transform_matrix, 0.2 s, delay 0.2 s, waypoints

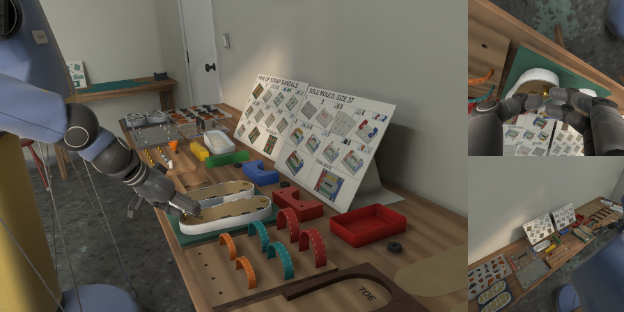R 577 -499 44, 47 46 -75, -70 71 0, 6, tips 0 -17 159, 15 14 161, -15 9 159. Base. Camera 672 -1405 474, 3 95 -32, 99 -7 -9
matrix: -0.538 -0.702 0.467 0.577 -0.530 0.712 0.460 -0.499 -0.656 0.000 -0.755 0.044; gripper: 0.006; thumb: 0.000 -0.017 0.159; index: 0.015 0.014 0.161; middle: -0.015 0.009 0.159
base: 0.000 0.000 0.000

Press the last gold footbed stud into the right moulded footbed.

matrix: -0.533 -0.702 0.472 0.577 -0.525 0.712 0.467 -0.500 -0.664 0.001 -0.748 0.042; gripper: 0.000; thumb: 0.000 -0.013 0.157; index: 0.015 0.010 0.159
base: 0.000 0.000 0.001
